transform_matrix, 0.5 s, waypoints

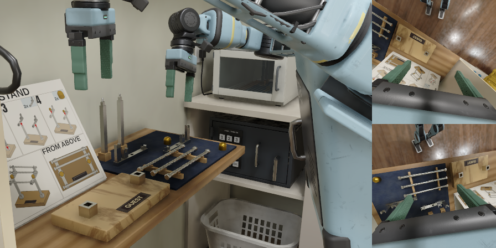R 392 -327 220, -1 30 -95, 26 92 29, 110. L 472 85 335, 0 0 -100, 0 100 0, 110. Base. Camera 181 787 462, 16 -95 -28, -98 -17 2
right matrix: -0.966 0.257 -0.008 0.392 0.243 0.922 0.302 -0.327 0.085 0.290 -0.953 0.220; gripper: 0.110
left matrix: -1.000 -0.001 0.000 0.472 -0.001 1.000 0.000 0.085 0.000 0.000 -1.000 0.335; gripper: 0.110
base: 0.000 0.000 0.000

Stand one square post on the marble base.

right matrix: -1.000 0.011 -0.002 0.439 0.011 1.000 0.001 -0.259 0.002 0.001 -1.000 0.243
left matrix: -1.000 -0.001 0.000 0.469 -0.001 1.000 0.000 0.087 0.000 0.000 -1.000 0.335
